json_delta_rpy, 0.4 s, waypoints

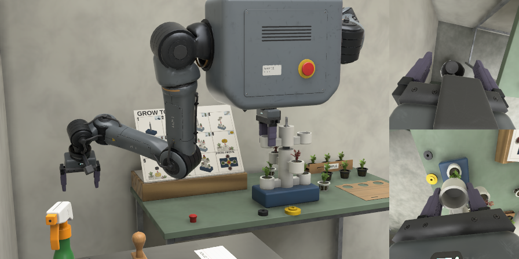R 448 -223 240, 0 0 -100, 100 2 0, 53. L 448 460 151, 43 0 -90, 0 -100 0, 94. Base. Camera -1192 606 624, 93 -31 -18, -32 -95 -2

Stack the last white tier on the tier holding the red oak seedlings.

{"right": {"position": {"x": 0.3, "y": 0.0, "z": -15.3}, "rotation": {"roll": 0.0, "pitch": 0.0, "yaw": 0.1}, "grip": 0.71}, "left": {"position": {"x": 0.2, "y": -0.3, "z": -0.2}}, "base": {"forward": 0.1, "left": 0.0, "turn_left": 0.0}}
